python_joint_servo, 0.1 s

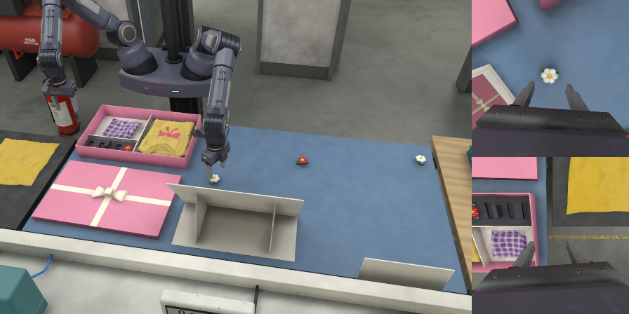R joints 30 29 26 98 -39 59 -171, 466 -313 172, 1 0 -100, 9 -100 0, 63. L joints 15 59 3 57 -26 61 -121, 616 337 68, 0 0 -100, -87 49 0, 63. Torso joints 557. Base. Camera 1728 592 1213, -72 -12 -69, -16 99 0
right.servo_j([0.524, 0.508, 0.456, 1.714, -0.672, 1.022, -2.980])
right.gripper.move(0.063)
left.servo_j([0.263, 1.035, 0.058, 1.004, -0.451, 1.062, -2.108])
left.gripper.move(0.063)
torso.move(0.557)
base.move(0.000, 0.000, 0.000)

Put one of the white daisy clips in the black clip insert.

left.servo_j([0.260, 1.041, 0.058, 1.009, -0.454, 1.053, -2.108])
